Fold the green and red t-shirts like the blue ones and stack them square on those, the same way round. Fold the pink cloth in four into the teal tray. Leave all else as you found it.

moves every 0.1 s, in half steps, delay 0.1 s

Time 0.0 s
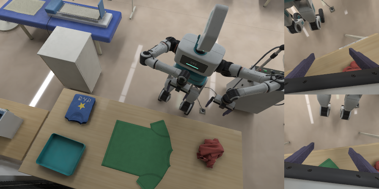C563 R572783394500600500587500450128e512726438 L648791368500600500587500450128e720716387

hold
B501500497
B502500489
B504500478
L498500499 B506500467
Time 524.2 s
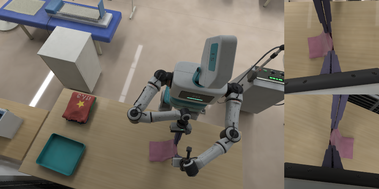C563 R566788304494589454400494503003e496735334 L566788283496595532600505497002e630727304

hold
hold
R497490501 L497490501500498500500
R492478503500498500500 L493476502
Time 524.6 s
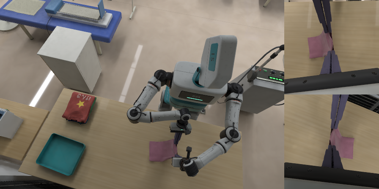C563 R566788304494589455400495503003e495734334 L566788283496595532600505497002e630727304

R488462504502496501500e486462509 L488462504500496500500e492490505
R483452504501496503500e482444514 L487452506500494500500e490470505
R483448506502494501500e476450519 L488450504500494500500
R483450506502492501500 L488448504499492502500
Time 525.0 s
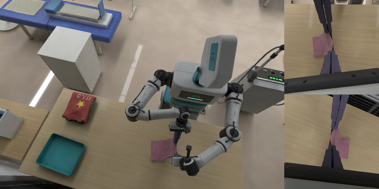C563 R563779305495589455400494500003e491725337 L564779283495595531600505501002e628722305

R481450504501490503500 L488448504501490503500
R481448504501490503500 L492448503501490503500
R483448504501488503500 L494448504501488503500
R486448503501486503500 L496448505501486503500
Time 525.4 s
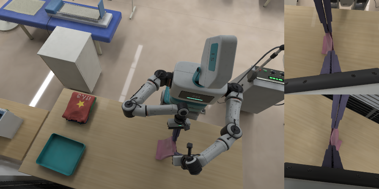C563 R559767306497589455401493492003e487720341 L561768284491595531599507508002e628716306

R489448502501484503500 L500446504501484503500
R489448502500482504500 L505448504501482503500
R489450502500478506500 L507450505500478504500
R491454501500476506500 L507454503502476507500
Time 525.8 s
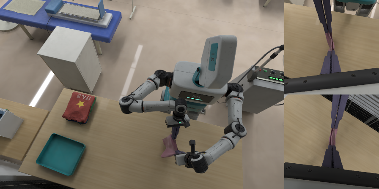C563 R557756306501589455403490479003e484715345 L561756285485594530597509520002e633711306

R494458498500476504500 L509458504502476507500
R493464497500476506500 L509462504500474504500
R493466497500476506500 L511466504499474504500
R493470497500476506500 L511470504498476506500
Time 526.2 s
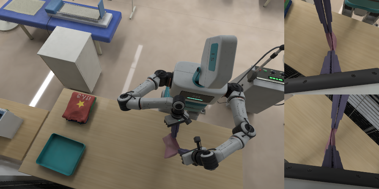C563 R555747306505589456409486462003e482713347 L563747286475593526591513539002e643708305

R494474498498476506500 L511474504500476506500
R495474496498474506500 L509474505500476506500
R493476495498474506500 L509476505498476506500
R493478495498476506500 L510478506498476506500
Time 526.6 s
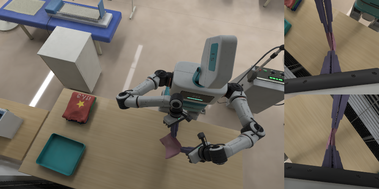C563 R554741305510589456418482445003e480713349 L566741287467592520582518554002e653705304

R496480494496476505500 L510480506498476506500
R498482495497476507500 L510480506498476506500
R498484495497476507500 L510482506496476505500
R498484493496476505500 L510484506496474505500e541482511
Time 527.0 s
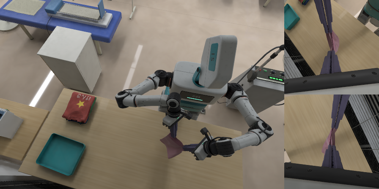C563 R553737304514589456431477432003e480713350 L568737289460591511570522568002e661703305

R498484493494476504500 L510486506496474505500
R498484493494476504500 L510486506496476505500
R498486493496476505500 L510486506496476505500
R499488491496476505500 L512488509496476505500
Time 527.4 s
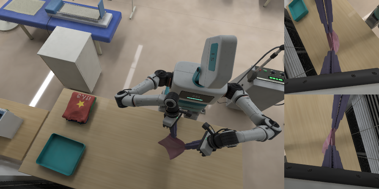C563 R553733303519588456445472421003e479714351 L570734290456590500555527579002e669700308

R501490492494474504500 L510488508494476504500
R501490492494474504500 L510488508495476502500
R501490492494476504500e497502503 L510490508495476502500
R501490492495476502500e496502505 L510492508495476502500
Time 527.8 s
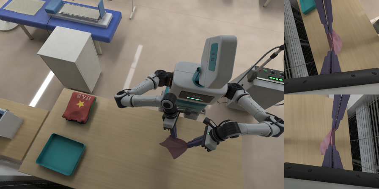C563 R553731301525587457462468413003e478715351 L572731292455588488538532587002e674696311

R504492491495476502500 L510492508495476502500
R504494491495476502500 L510492508495476502500
R503494493495480502500 L509494505497480503500
R504496495497486503500 L507496505497486503500
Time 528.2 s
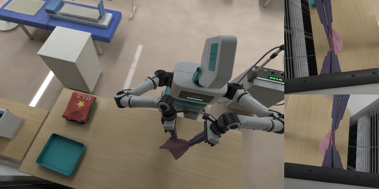C563 R553729299531586458478464409003e478717351 L574730294456587476522536591002e676692314

hold
L502500501500498500500
L500500500
hold
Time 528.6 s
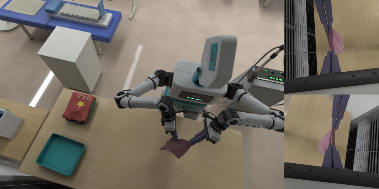C563 R554729298532585459483463409003e478717351 L575729294456586473517537591002e677692314

hold
hold
hold
hold
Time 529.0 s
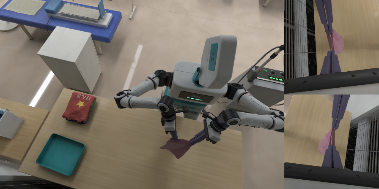C563 R554729298532585459483463409003e478717351 L575729294456586473517537591002e677692314

hold
hold
hold
hold
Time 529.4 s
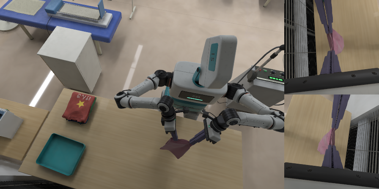C563 R554729298532585459482463409003e478717351 L575729294456586473517537591002e677692314

hold
hold
hold
hold
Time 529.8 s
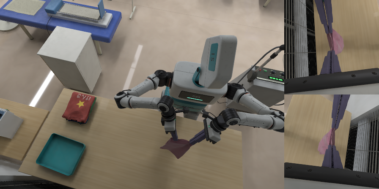C563 R554729298532585459482463409003e478717351 L575729294456586473517537591002e677692314

B499500497
B496500489
B492500477
B487500465
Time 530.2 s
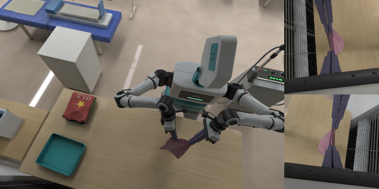C563 R552729300531586458481463409003e477717357 L573729295456586474519537591002e674692313

R497498503 L497500503 B483501455
B480501446
R499500502 B478501438
B476502432
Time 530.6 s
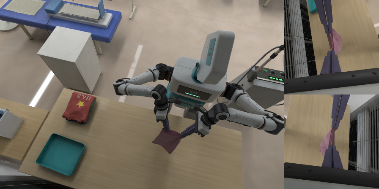C563 R539729316524585454468463413003e473717385 L559729308453586481532537587002e661692310

R497500501 B474502427
B473502424
L499498502 B473502422
B473502423
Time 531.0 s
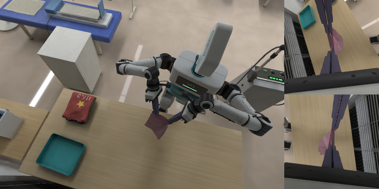C563 R525729342514585450449463422003e476717425 L543729330450586492551537578002e642692310

B473502425
B474502429
B477501435
R501500498 L501500498 B480501442
